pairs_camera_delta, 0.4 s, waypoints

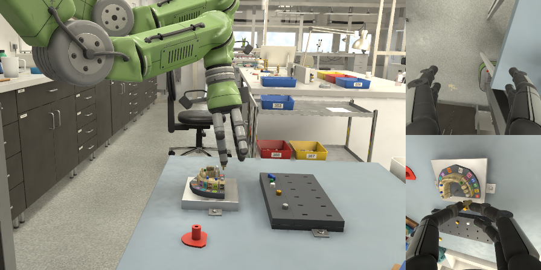R 60 42 788, 15 99 -2, 4 2 100, 9, tips 18 -24 147, 18 1 141, -18 8 146, -18 -99 132. L 46 -120 1100, -2 97 24, 9 24 -97, 126, tips 18 74 147, 18 -74 147, -18 -74 147, -18 74 147. Base. Camera 298, 2 -97 -24

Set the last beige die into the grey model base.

R: position x=+0 y=+3 z=-1 rotation rx=-1.1 ry=+2.0 rz=+0.2 grip=-9 thumb thumb_x=+0 thumb_y=+9 thumb_z=-3 index index_x=+0 index_y=-10 index_z=-6 | L: position x=+0 y=+0 z=+0 | base forward=+0 left=+0 turn_left=+0.0
